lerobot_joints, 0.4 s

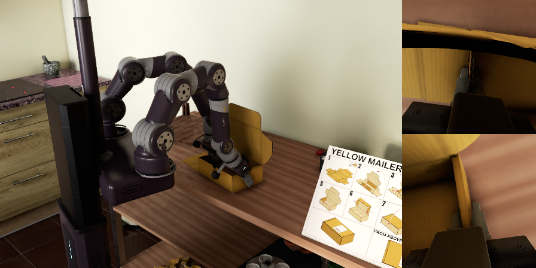R joints -14 34 38 102 13 -28 -3, 478 -111 26, 53 2 -85, 6 -100 1, 14. L joints -12 36 39 80 -2 22 15, 462 108 16, 5 0 -100, 1 -100 0, 7. Torso joints 764. Base. Camera -476 -1386 845, 47 80 -36, 85 -52 -3
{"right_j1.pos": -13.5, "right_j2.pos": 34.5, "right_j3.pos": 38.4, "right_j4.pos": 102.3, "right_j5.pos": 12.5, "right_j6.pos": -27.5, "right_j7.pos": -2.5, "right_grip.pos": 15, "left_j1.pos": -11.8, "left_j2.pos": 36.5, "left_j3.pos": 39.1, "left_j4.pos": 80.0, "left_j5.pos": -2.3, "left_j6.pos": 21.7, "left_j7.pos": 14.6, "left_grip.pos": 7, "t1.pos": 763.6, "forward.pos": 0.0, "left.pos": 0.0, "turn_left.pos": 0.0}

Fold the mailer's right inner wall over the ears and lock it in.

{"right_j1.pos": -13.7, "right_j2.pos": 37.5, "right_j3.pos": 39.8, "right_j4.pos": 100.1, "right_j5.pos": 12.4, "right_j6.pos": -30.8, "right_j7.pos": -1.6, "right_grip.pos": 13, "left_j1.pos": -11.8, "left_j2.pos": 36.7, "left_j3.pos": 39.0, "left_j4.pos": 79.8, "left_j5.pos": -2.2, "left_j6.pos": 21.9, "left_j7.pos": 14.4, "left_grip.pos": 6, "t1.pos": 762.2, "forward.pos": 0.0, "left.pos": 0.1, "turn_left.pos": 0.0}
